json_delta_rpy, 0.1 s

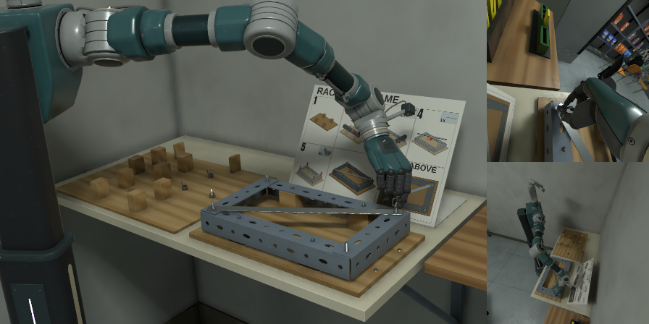R 107 -746 88, -1 0 -100, -88 -47 1, 4, tips 15 34 124, 16 62 126, 7 45 64, -10 42 57, -22 41 52. Base. Camera -1122 -646 633, 92 17 -34, 15 -99 -7

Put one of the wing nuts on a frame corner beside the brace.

{"arm": {"position": {"x": -0.4, "y": 1.4, "z": -0.1}, "grip": 0.00}}
